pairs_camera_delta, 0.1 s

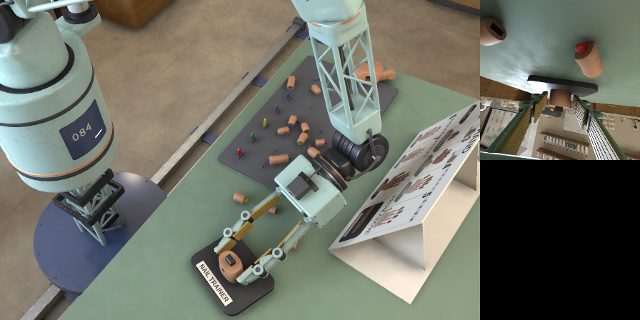R -5 201 1024, -73 68 1, 58 62 -53, 68. Base. Camera 968, -5 -63 -78

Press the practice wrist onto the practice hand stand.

position x=+0 y=+0 z=+0 grip=+1 | base forward=+0 left=+0 turn_left=+0.0
